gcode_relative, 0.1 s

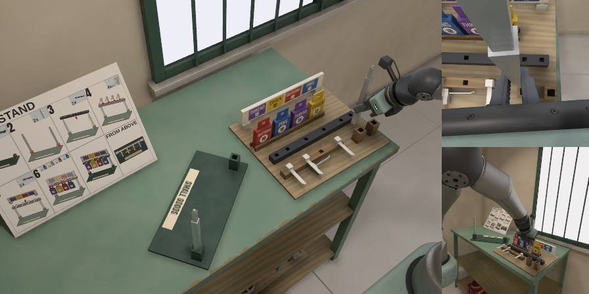R 499 -221 142, 61 5 -79, 8 -100 1, 13. Camera 25 591 980, 53 -37 -76, -58 -82 0

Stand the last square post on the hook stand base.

G91 G1 X7.2 Y22.5 Z-0.3 A0.2 B-0.1 C2.1 S0.3
